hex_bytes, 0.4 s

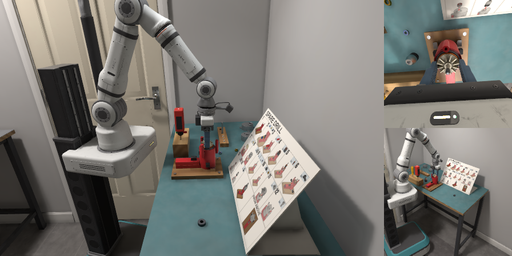R 38 430 854, -2 100 0, -3 0 -100, 47. Camera 564, -2 39 92, 100 5 0

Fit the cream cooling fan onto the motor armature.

800800804800800800799
